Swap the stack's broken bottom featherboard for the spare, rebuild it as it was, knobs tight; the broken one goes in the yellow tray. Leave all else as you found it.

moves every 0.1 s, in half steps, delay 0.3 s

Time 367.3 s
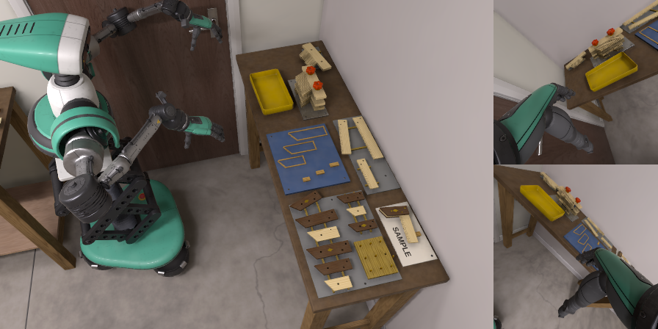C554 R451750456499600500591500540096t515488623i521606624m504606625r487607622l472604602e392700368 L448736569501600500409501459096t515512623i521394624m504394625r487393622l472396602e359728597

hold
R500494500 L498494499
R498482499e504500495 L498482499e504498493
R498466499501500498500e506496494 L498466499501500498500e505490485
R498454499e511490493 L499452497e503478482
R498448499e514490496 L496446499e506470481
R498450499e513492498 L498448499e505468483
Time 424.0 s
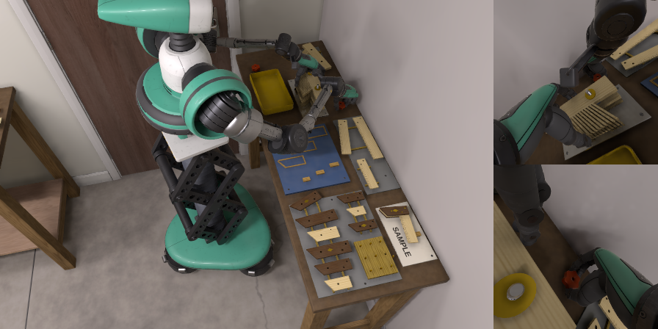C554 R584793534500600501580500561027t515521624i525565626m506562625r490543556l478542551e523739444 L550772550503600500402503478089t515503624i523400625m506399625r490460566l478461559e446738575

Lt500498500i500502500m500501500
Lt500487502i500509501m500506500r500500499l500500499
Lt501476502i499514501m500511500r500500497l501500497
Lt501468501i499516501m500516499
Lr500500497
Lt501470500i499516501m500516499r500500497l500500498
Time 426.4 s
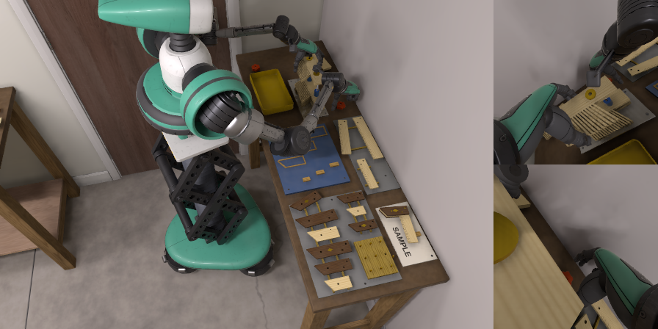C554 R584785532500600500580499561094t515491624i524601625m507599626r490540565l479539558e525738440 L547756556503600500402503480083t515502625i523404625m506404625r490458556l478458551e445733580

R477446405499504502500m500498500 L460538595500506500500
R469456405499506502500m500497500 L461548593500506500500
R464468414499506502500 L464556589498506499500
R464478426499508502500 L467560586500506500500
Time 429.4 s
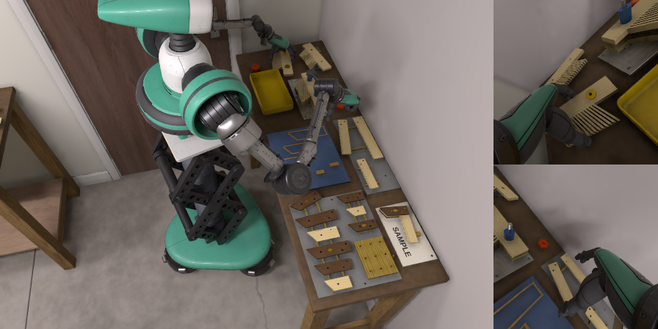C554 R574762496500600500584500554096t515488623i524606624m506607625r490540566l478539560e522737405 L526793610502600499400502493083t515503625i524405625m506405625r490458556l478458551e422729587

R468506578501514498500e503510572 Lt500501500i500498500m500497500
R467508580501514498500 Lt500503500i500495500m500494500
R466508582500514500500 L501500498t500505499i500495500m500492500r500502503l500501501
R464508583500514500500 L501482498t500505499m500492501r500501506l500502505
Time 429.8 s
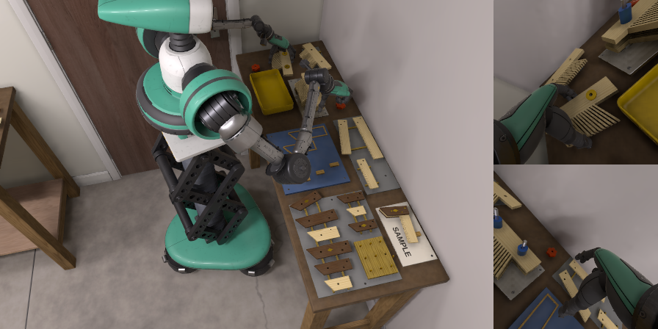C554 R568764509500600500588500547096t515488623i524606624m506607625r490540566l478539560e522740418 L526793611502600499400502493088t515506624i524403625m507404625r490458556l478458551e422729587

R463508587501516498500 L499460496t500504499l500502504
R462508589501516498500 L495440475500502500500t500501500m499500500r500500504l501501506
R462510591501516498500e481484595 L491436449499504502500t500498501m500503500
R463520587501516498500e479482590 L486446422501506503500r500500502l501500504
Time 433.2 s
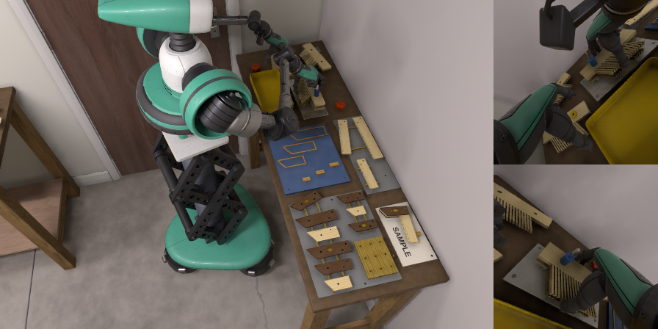C554 R549782551502600498598498522088t515495624i524599625m506597625r490540566l479539560e517737460 L522775587500600500400500498096t515509624i524397625m507397626r490460566l479461559e414724590

Rt501533499i499484501m500483499r500500497
Rr500500497l501501497
R500496500
R500474500r500500497l500500498
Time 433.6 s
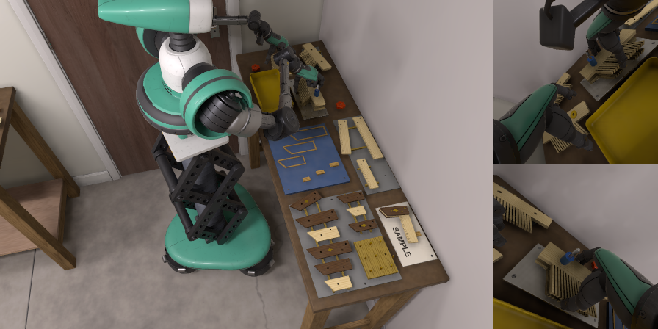C554 R549782551502600498598498522083t515499625i524597626m506597625r490540563l479539557e517737460 L522775587500600500400500498096t515509624i524397625m507397626r490460566l479461559e414724590

R498450499500502500500l500500498
R498438499
R496444499r500501498l500501498
R498464499
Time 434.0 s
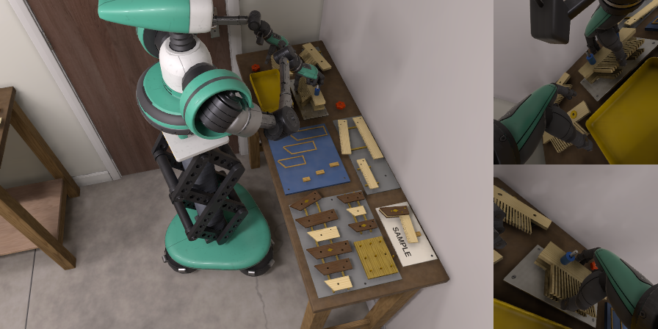C554 R549779551502600498598498522083t515499625i524596625m506596625r490540560l479540554e517737460 L522775587500600500400500498096t515509624i524397625m507397626r490460566l479461559e414724590

hold
Rr499501499l500501499
hold
R500496500 Lt500496501i500501500m500502500
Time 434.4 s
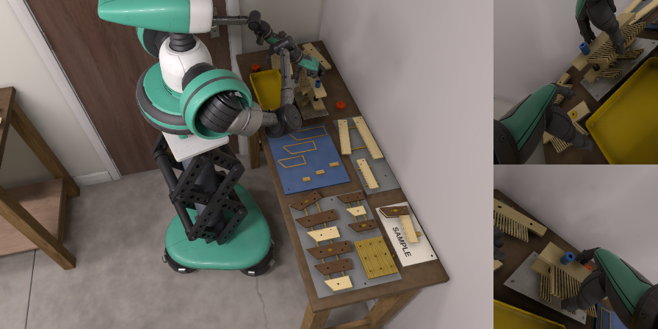C554 R548769551502600498598499521083t514499625i524596625m506597625r490541558l479540552e518735461 L522775587500600500400500498096t515509624i524397625m507397626r490460566l479461559e414724590

R500482500r500501499l500501499 Lt500490501i500507500m500508500
R500466500 Lt500487500i500511500m500511500
R500448500 Lt500490500i500511500m500511500
R500440494 Lt500499500i499500500m500501500
R495446469498496499500e521492479 Lt500488500i500506500m500507499r500500498l500500499
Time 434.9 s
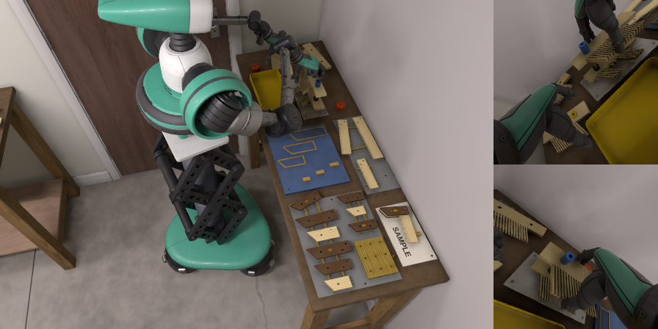C554 R548768551502600498598499521083t514499625i524596625m506597625r490542557l478541551e519734461 L522775587500600500400500498091t515505625i524400626m507399626r490460566l479461559e414724590

R492464439498494499500e524508449 L501496496t500498500i500503500m500503500r499500500l500500501
R489484415498492499500e522522423 L511488485502498501500t500490500i500505500m500506500r500500499l500500499
R486502402498490499500e514528408 L524478470503496499500t500504499i500500499m500500501r500500501l500500501
R487510400498490499500e509526402 L539466454503494499500m500499500r500500501
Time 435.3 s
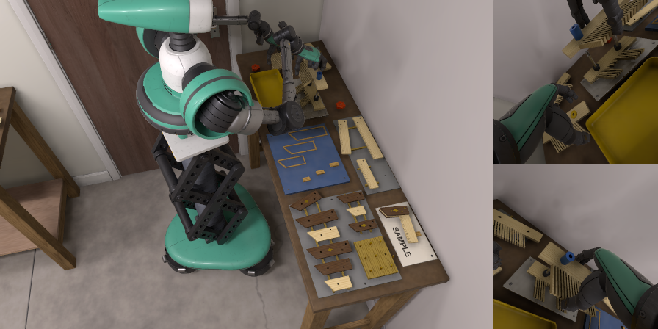C554 R548757549502600497597499523083t515499625i524596625m506597625r490542556l478542551e521732460 L522775587500600500400500498073t515496625i523408626m507408625r490460565l479461559e414724590

R488510402498490499500e505520401 L549456444504492501500i500499500m500499500
R489512407498492499500t503532498r500501500e500514404 L556448434506490502500t500502500
R488512409496492499500 L562448429506488500500
R487510412496492501500 L565460424504488499500
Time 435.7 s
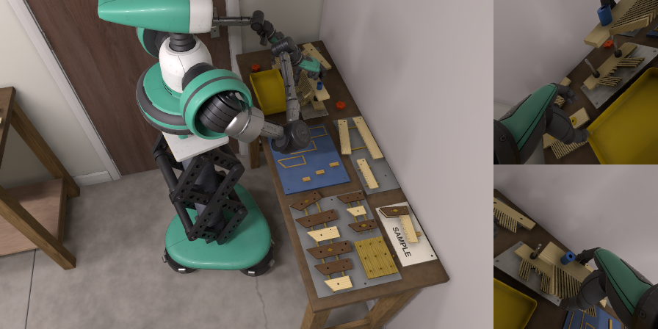C554 R546756530503600497596497529083t515499625i524596625m506597625r490542556l478542551e525737442 L527771582501600501400501495066t515492624i523412625m506412626r490460565l478461559e418726589

R489510415497490501500 L566478422504488501500
R489508419498490499500 L565508424506490502500
R491508426498492499500t500532499i499484501 L560538428506490500500
R492506437497494501500 L550564440504492499500e550520455
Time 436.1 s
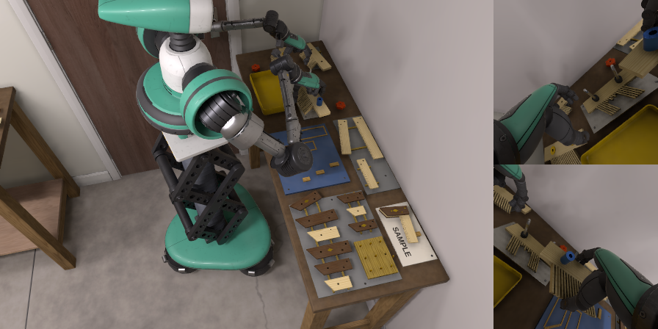C554 R544758511505600496594497534083t516499624i524596625m506596625r490543556l478542551e524739422 L540762567500600504401500487068t515495624i523411626m506412626r490460566l478461560e435732584

R492504451497496501500 L539576455503494499500
R494502473 L520582475
L505580491501498498500
L499566502
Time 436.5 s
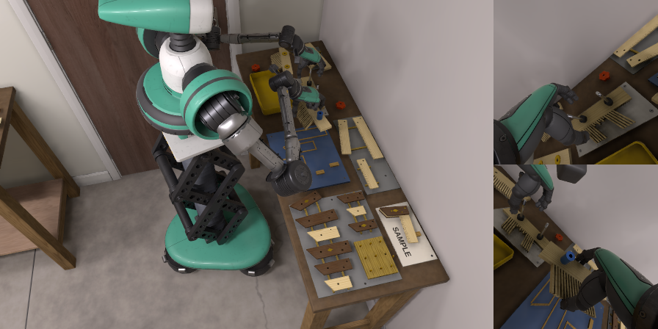C554 R543760495505600496592497540083t516499624i524596625m506596625r490543556l478542551e521736403 L552768552498600507402500480068t515494624i523411626m506412626r490460566l478461560e451736574

L499546502
L498526499
L498512499
L497504501
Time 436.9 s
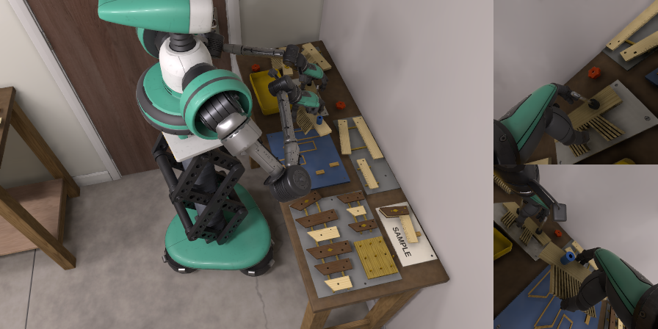C554 R542761491505600496591497541083t515499624i524596625m506596625r490543556l478542551e520735399 L555784549498600508402500478068t515494624i523411626m506412626r490460566l478461560e452740569

L499502502
hold
hold
hold
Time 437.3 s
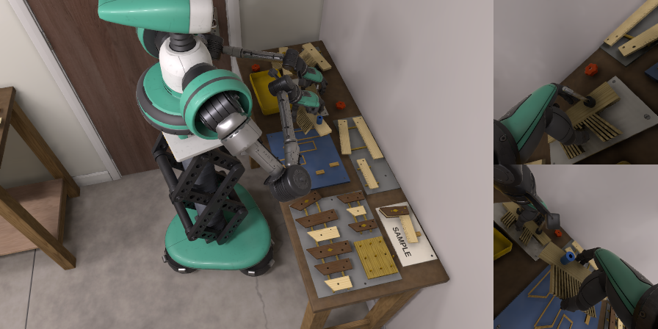C554 R542761491505600495591498541083t515499624i524596625m506596625r490543556l478542551e520735399 L555787549499600508402501478068t515494624i523411626m506412626r490460566l478461560e451741568

L500500500499500502500t500495500i500504500m500505500
L500502500
Lt500495500i500504500m500505500
Lt500496500i500504500m500505500
Lt500496500i500504500m500505500
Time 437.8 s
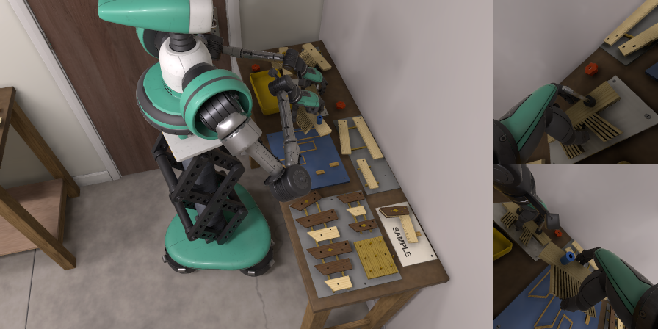C554 R542761491505600495591498541083t515499624i524596625m506596625r490543556l478542551e520735400 L555788549498600508402500478067t515494624i523412626m506412626r490460566l478461560e451741568

Lt500496500i500504500m500505500
Lt500496500i500505500m500506500
Lt500496500i500505500m500501500
Lt500501500i500505500
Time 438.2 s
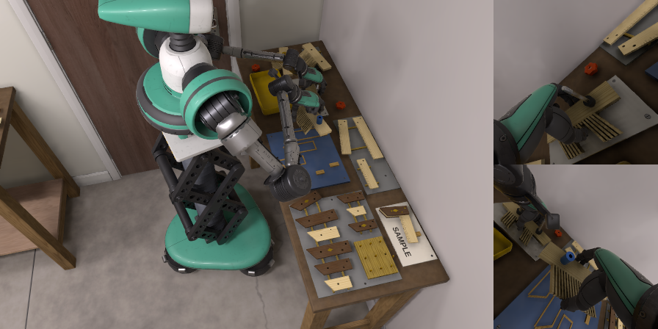C554 R542761491505600495591498541083t515499624i524596625m506596625r490543556l478542551e520735400 L555788549498600508402500478055t515488624i523418626m506419626r490460566l478461560e451741568

Lt500501500i500501500m500502500
Lt500489499i500505499m500507498r500500499l501500499
Lt501478496i499510498m500512497r500500497l501500497
Lt502470493i499515497m499515495
Lr500500497
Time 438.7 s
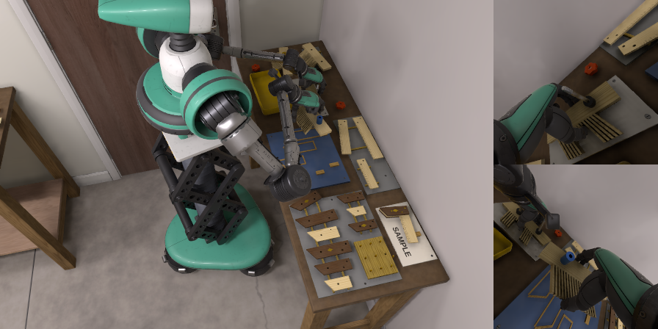C554 R542761491505600495591498541083t515499624i524596625m506596625r490543556l478542551e520735400 L555788549498600508402500478050t515487624i524422626m506422626r490460566l478461560e451741568

L498494499t502471493i499515497m499516495r500500497l501500498
L497476501l501500498
L497454501r500500497l500500498
L498436499m500516496r500500497l500500498
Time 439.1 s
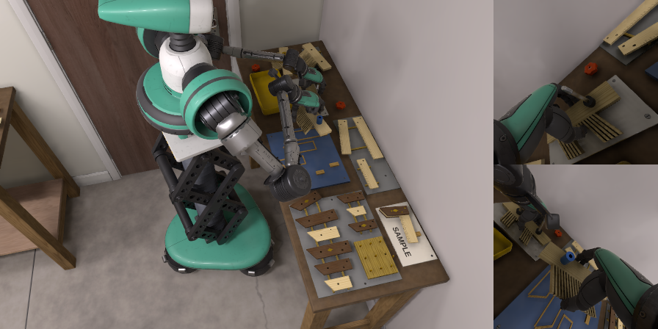C554 R542761491505600495591498541083t515499624i524596625m506596625r490543556l478542551e520735400 L555788549498600508402500478046t515484624i524423625m506423625r490460563l479461557e451741568

L498430499
Rt500532498i500484501 L500434500r500499497l500499498
L498444499
L498464499e507486511
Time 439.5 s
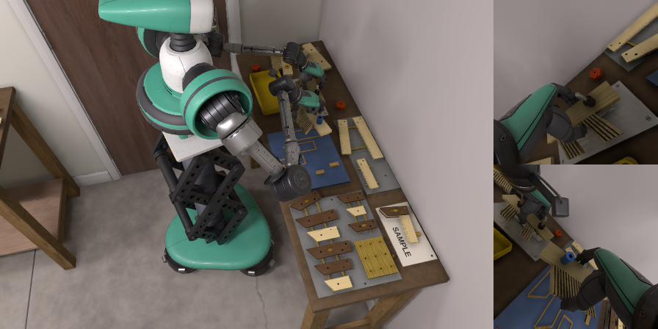C554 R542761491505600495591498541083t515499624i524596625m506596625r490543556l478542551e520735400 L555778550498600508402500478045t515484624i524423625m507423625r490460559l479460554e452739569

Lr500499499l500499498
hold
hold
L500482500r499499499
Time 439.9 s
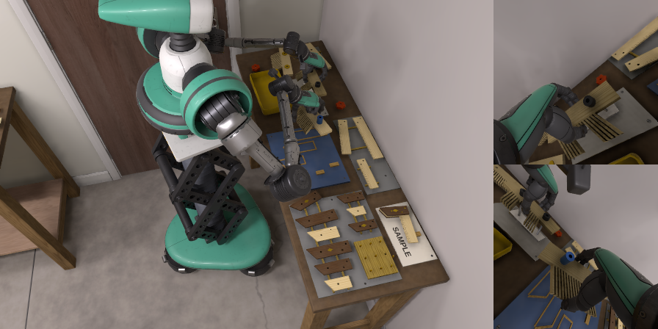C554 R542761491505600495591498541082t514499624i524596625m506596625r490543556l478542551e520735400 L555769549498600508402500478045t515483624i524423625m507423626r490459557l478459552e454736571

Rt502531499m499484499 L500466500
L498446499
L494442500
L471462506
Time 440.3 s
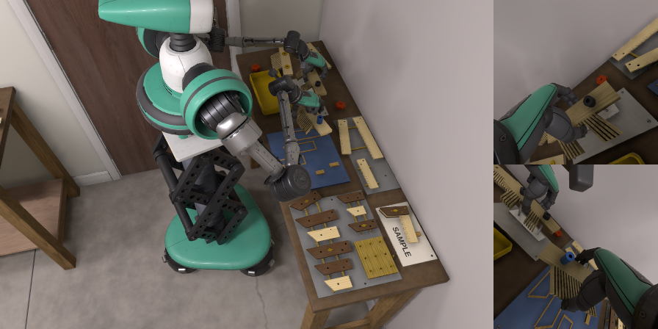C554 R542761491505600495591498541082t514499624i524596625m506596625r490543556l478542551e520735400 L555767550498600508402500478045t515484624i524423625m507423626r490458556l478459551e454736572

L442492511500498500500
L421520513
L414536515500498500500
Rt503532499 L411546517500498500500
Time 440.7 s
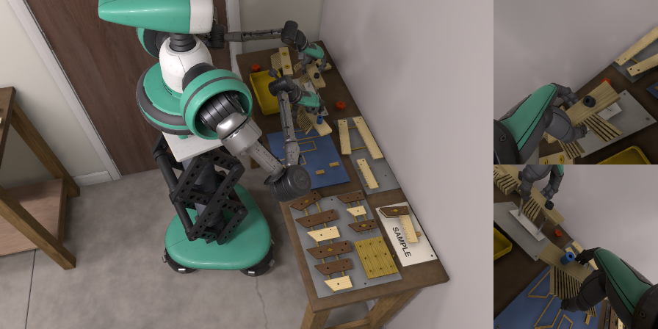C554 R542761491505600496591498541083t514499624i524596625m506596625r490543556l478542551e520735400 L551758550498600508403500478045t515484624i524423625m507423626r490458556l478459551e455734574

L414550515500498500500
L416550514500498500500
L421548513500496500500e416484522
L433544513
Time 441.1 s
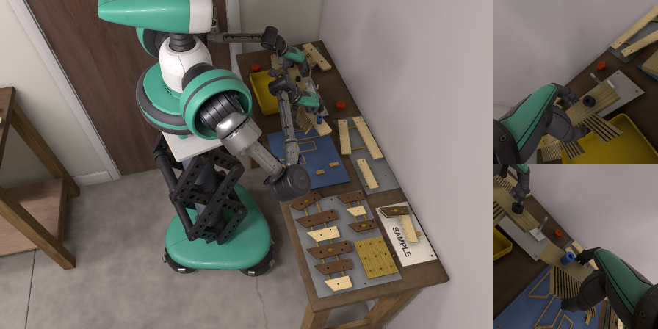C554 R542761492505600495591498541083t515499624i524596625m506596625r490543556l478542551e520735400 L533766553499600508403501476045t515484624i524423625m507423626r490458556l478459551e437737579

L449542509
L469534505
L482528503
L493518502
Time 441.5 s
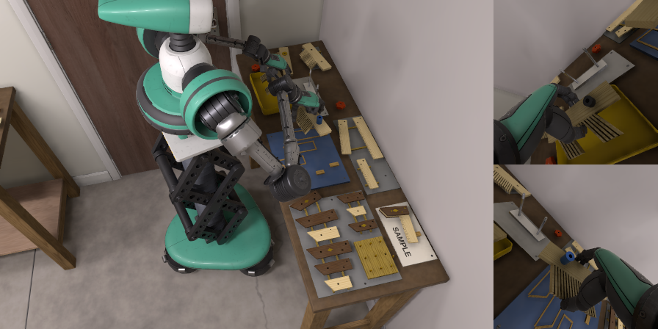C554 R542761491505600495591498541083t515499624i524596625m506596625r490543556l478542551e520735399 L518776556499600508403501475045t515484624i524423625m507423626r490458556l478459551e419734584

L498508499
L501502498
hold
L500500500t503471493m499516495r500499500
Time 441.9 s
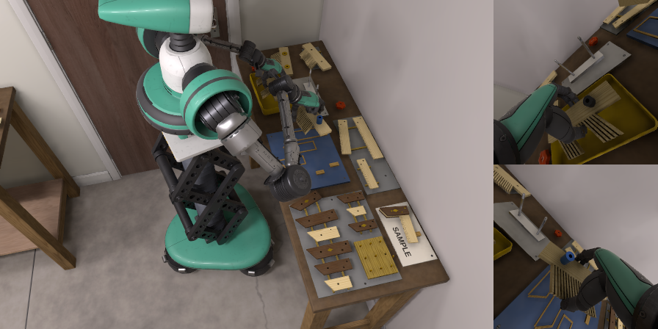C554 R542761491505600495591498541083t515499624i524596625m506596625r490543556l478542551e520735400 L515781557499600508403501475045t515484624i524423625m507423626r490458556l478459551e414733584

hold
hold
L499518504501500503500
L500536506503500505500
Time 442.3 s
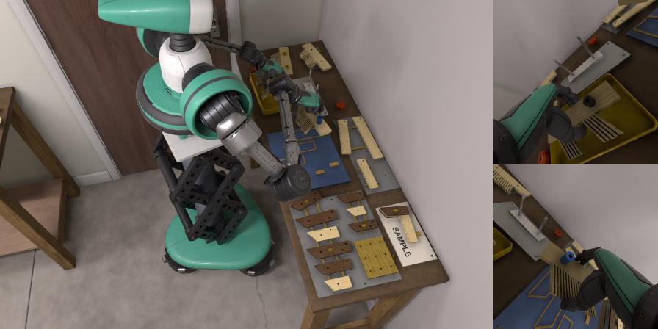C554 R542761491505600495591498541083t515499624i524596625m506596625r490543556l478542551e520735400 L515782557499600508403501475045t515484624i524423625m507423626r490457556l478459551e414733584

L501546504
L502542501
L500530500
L498514499
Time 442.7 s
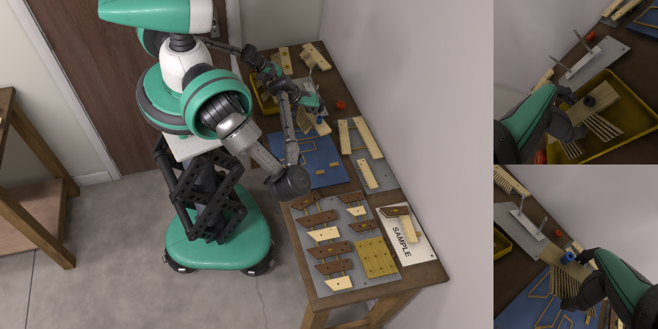C554 R542761491505600495591498541083t515499624i524596625m506596625r490543556l478542551e520735400 L515787558497600509403499475045t516484624i524423625m507424625r490457556l478459551e414734583

L498506499
hold
hold
Lt501477495i499511498m499512497
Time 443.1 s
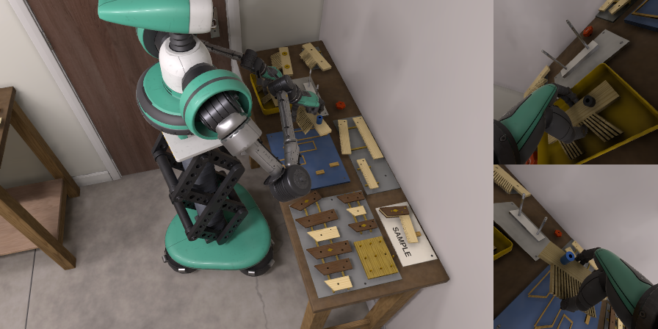C554 R542761491505600495591497541083t515499624i524596625m506596625r490543556l478542551e520735400 L515792558497600509403500475045t516484624i524424625m507424625r490457556l478459551e414736581

L497504501t500492499i500504500m500504499
Lt500501500i500499500m500499500
Lt500501500i500498500
Lt500501500i500497500m500498500
Lt500501500i500497500m500497500
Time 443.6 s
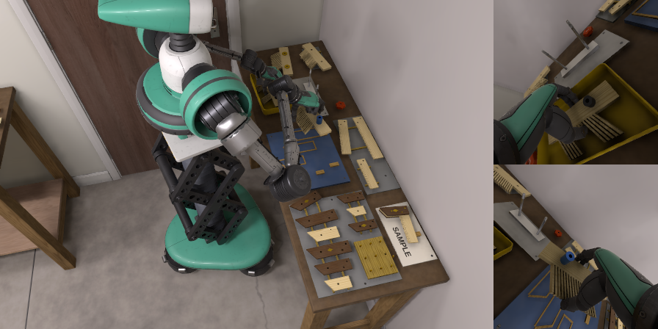C554 R542761491505600495591498541083t515499624i524596625m506596625r490543556l478542551e520735400 L515792558498600509403500475047t516485624i524424625m506424625r490457556l478459551e414736581

Lt500504500i500494501m500495500r500501501l500501501
L499500502t500503500i500493501m500494500r500500503l501502503
L499486502t500501500i500492501r500501504l500501504
L499468502t499499500i500493500m500496500r500502507
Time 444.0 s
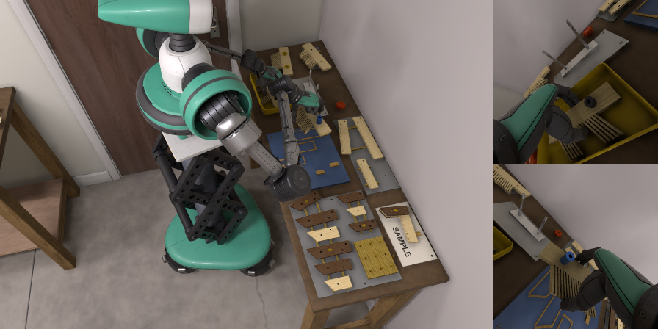C554 R542761491505600495591497541083t515499624i524596625m506596625r490543556l478542551e520735400 L515792557498600509403500475051t516488625i524422625m506422625r490457556l478459551e414736581

L500454500i500499500l501501505
L501454498i500503500m500501500r500501505l501501504
L500470500t500499500i500504500m500502500r500500502l501501504
Lm500503500r500500502
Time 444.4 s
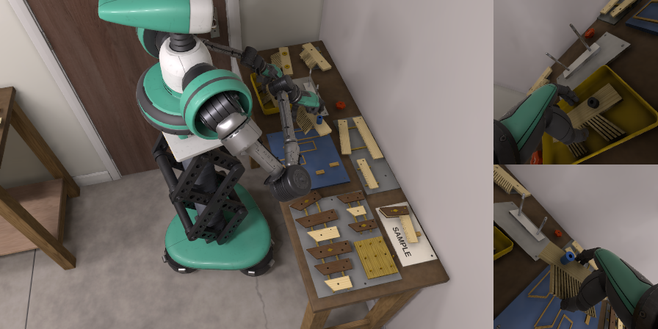C554 R542761492505600495591498541083t515499624i524596625m506596625r490543556l478542551e520735400 L515788558497600509403499475060t515489625i524414626m507416625r490459562l478460555e414735582

L500498500
Lm500501500
L500498500t500503500i500497500m500497500
L506484506500498500500t500509500i500491500m500491500
L516472517t500514500i500486500m500486500
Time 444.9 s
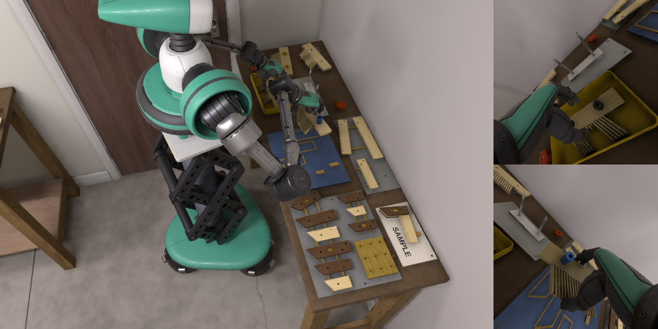C554 R542761491505600495591498541083t515499624i524596625m506596625r490543556l478542551e520735400 L515782558497600509403499475056t515489625i524418626m506418625r490460566l479461559e415734583

L536472538499496497500t500517500i500483500m500483500
L555482559499494497500t500516499i500485499m500484500
Rt501531499i498483501 L568490571498494499500e545496503
L573496575498494499500e552496501
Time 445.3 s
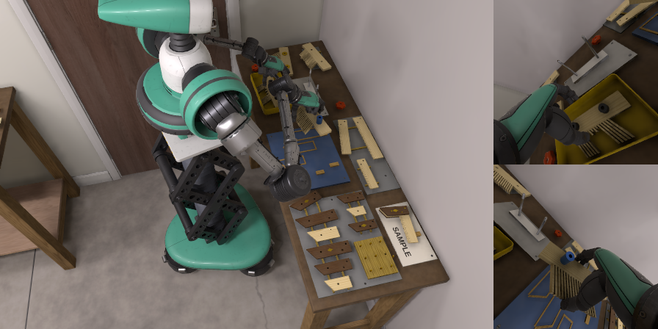C554 R542761491505600495591498541083t515499624i524596625m506596625r490543556l478542551e520735400 L517779560497600509404499473077t515499625i524407626m507407626r490460566l479461559e416733584

L575496575499492497500e553498498
L574498577499492496500
L574496577499492496500
L574498577499492497500
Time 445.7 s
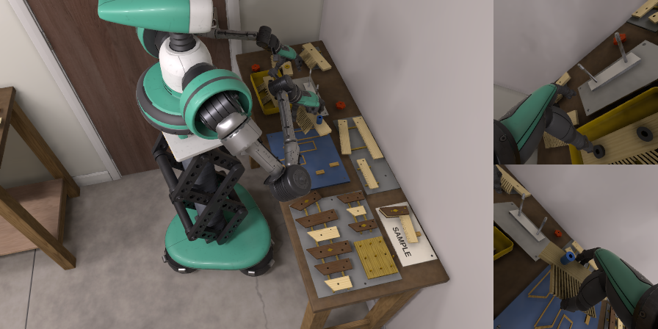C554 R542761492505600495591498541083t515498624i524596625m506596625r490543556l478542551e520735400 L531777575497600507405499469096t515512623i524396625m507394626r490460566l479461559e425733585

L574498577499492497500
L574500577499492496500
L569504574499492496500
L560508564
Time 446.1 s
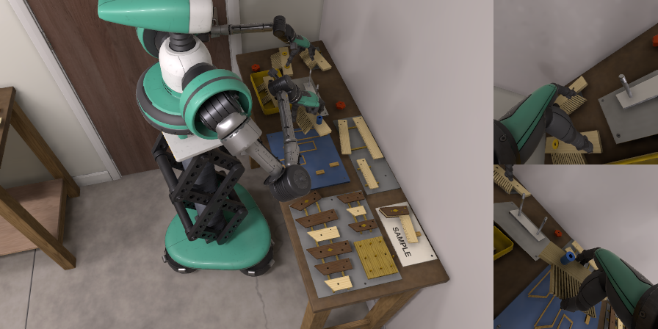C554 R542761491505600495591498541083t515498624i523596625m506596625r490543556l478542551e520735400 L547776591498600505407500464096t515512623i524396625m507394626r490460566l479461559e438732583

L541516544501496498500
L523522526
L511518512
L503510503
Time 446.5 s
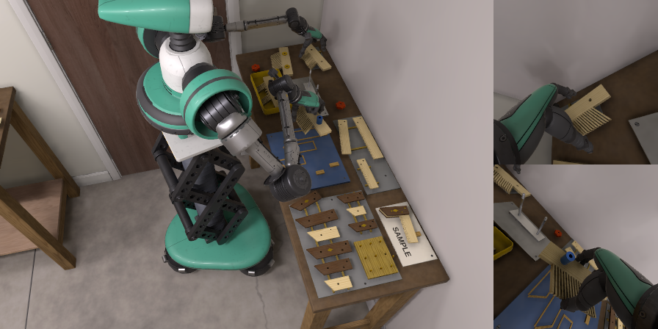C554 R542761491505600495591498541083t515498624i523596625m506596625r490543556l478542551e520735400 L561778606499600504409501460096t515512623i524396625m507394626r490460566l479461559e454728579

hold
Rt500531499i500483501 L498502499
hold
hold
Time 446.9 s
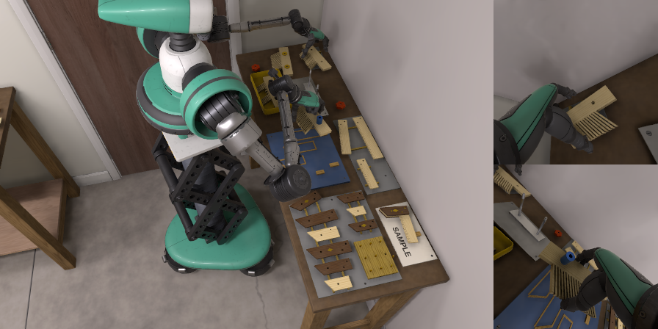C554 R542761491505600495591498541083t515498624i523596625m506596625r490543556l478542551e520735400 L563781608500600504409501459096t515512623i524396625m507394626r490460566l479461559e459727577

hold
L497516503
L494532505
L496536501
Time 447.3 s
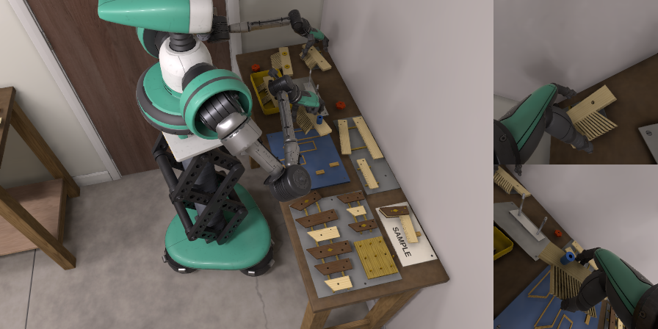C554 R542761491505600495591498541083t515498624i524596625m506596625r490543556l478542551e520735400 L563781608500600504409502459096t515512623i524396625m507394626r490460566l479461559e458727577

L498530499
L501520498
L500510500
L500502500
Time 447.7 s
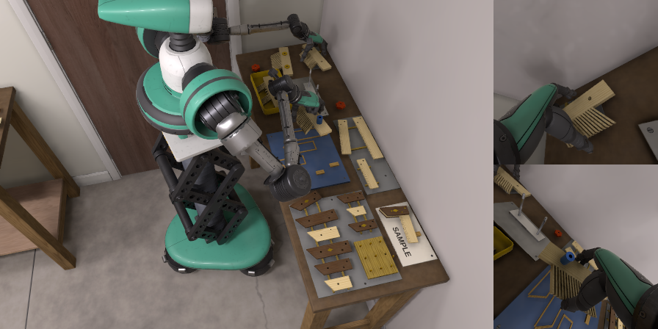C554 R542761491505600495591498541083t514498624i524596625m506596625r490543556l478542551e520735400 L562787609500600504409501459096t515512623i524396625m507394626r490460566l479461559e459728576

hold
L500500500
hold
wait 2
Lt500491501i500505500m500504499
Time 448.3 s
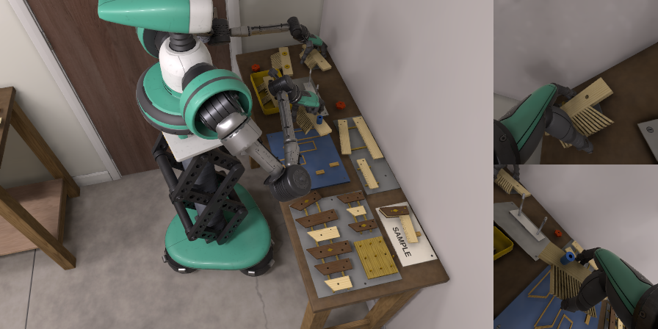C554 R542761491505600495591498541083t514498624i524596625m506596625r490543556l478542551e520735400 L562789608500600504409501459096t515512623i524396625m507394626r490460566l479461559e459729575

Li500505500
Lt500492501i500503500m500504500
L498500499t500499500i500495498m500506500
Lm500506500
Lm500505500
Lm500506501
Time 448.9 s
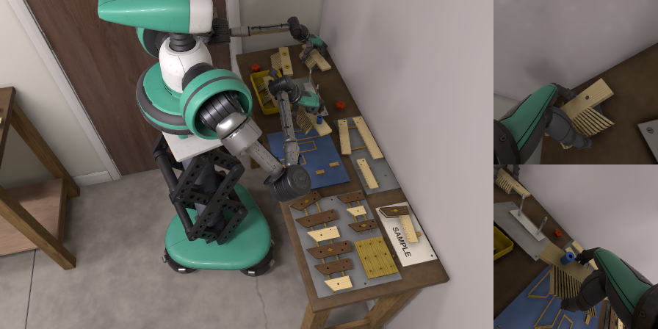C554 R542761491505600495591498541083t514498624i524596625m506596625r490543556l478542551e520735400 L562789608500600504409502459090t515505624i523402627m507398625r490460566l479461559e459729575

Lt500493501i500498499m500503500
Lt500481502i500504501m500507500r500500498l500499498
Rt502531499i499483501m500484499 Lt501469501i500509502m500512499r500500497l501500497
Lt501467500i500511502m500515499
Li500511502m500516499r500500497l501499497
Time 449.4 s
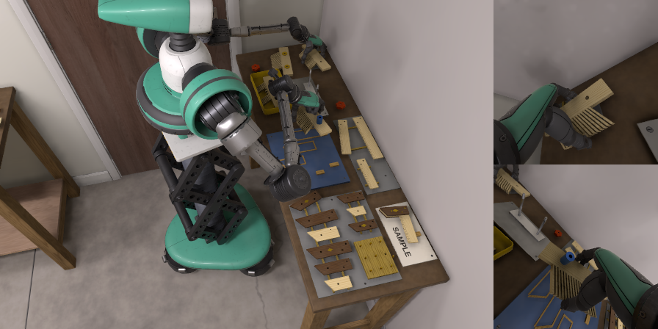C554 R542761491505600495591498541083t514498624i524596625m506596625r490543556l478542551e520735400 L562789608500600504409502459088t515506624i523401626m506405625r490460566l479461559e459729575

Lr500500497l501500497
hold
Lr500500497l500500498
hold
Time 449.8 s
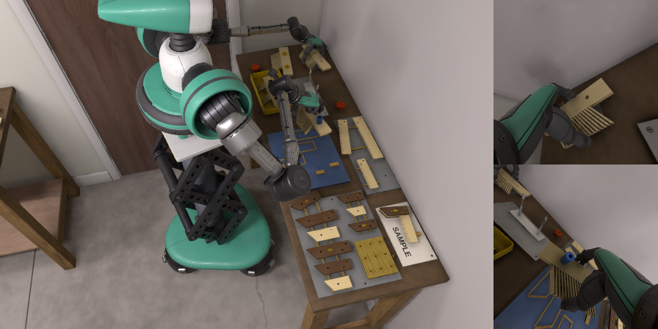C554 R542761491505600495591498541083t515498624i524596625m506596625r490543556l478542551e520735400 L562789608500600504409502459084t515502625i523402627m507404625r490460563l479461556e459729575

hold
Lm499516499r500499498l500499498
L498502499
hold
Lr500499498l500499499
hold
L497498501
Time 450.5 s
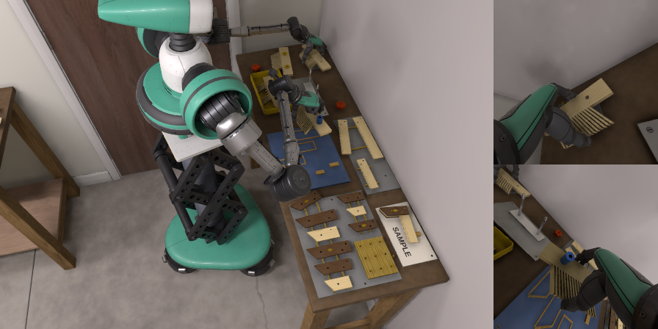C554 R542761491505600495591498541083t515498624i524596625m506596625r490543556l478542551e520735400 L562789608500600504409502459084t515502625i523402627m506404625r490459558l479459552e459729575

L498482499r499498499
L500462500
L502440501
L499428496e489482522
L494426471500502500500e480488523
L488434444500506500500
